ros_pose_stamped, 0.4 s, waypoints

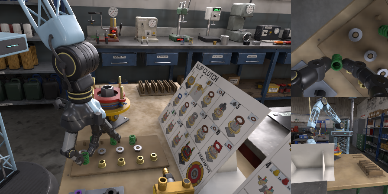R 701 -152 902, 0 1 -100, 24 97 1, 16, tips 0 -26 175, 30 115 165, 0 13 178, -30 110 168. Base. Camera 991 -570 1308, -24 88 -41, 96 28 4
pose: {position: {x: 0.7015, y: -0.1524, z: 0.9022}, orientation: {x: -0.121, y: -0.993, z: -0.003, w: 0.002}}
gripper: {position: 0.0158}
thumb: {thumb_x: 0.0000, thumb_y: -0.0260, thumb_z: 0.1754}
index: {index_x: 0.0303, index_y: 0.1147, index_z: 0.1654}
middle: {middle_x: 0.0000, middle_y: 0.0131, middle_z: 0.1777}
ring: {ring_x: -0.0303, ring_y: 0.1105, ring_z: 0.1685}
base: {forward: 0.0000, left: 0.0000, turn_left: 0.000}

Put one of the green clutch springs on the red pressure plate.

pose: {position: {x: 0.6825, y: -0.1101, z: 0.9776}, orientation: {x: -0.121, y: -0.993, z: -0.003, w: 0.002}}
gripper: {position: 0.0013}
thumb: {thumb_x: 0.0000, thumb_y: -0.0184, thumb_z: 0.1736}
index: {index_x: 0.0303, index_y: 0.1043, index_z: 0.1720}
middle: {middle_x: 0.0000, middle_y: 0.0026, middle_z: 0.1732}
ring: {ring_x: -0.0303, ring_y: 0.1095, ring_z: 0.1695}
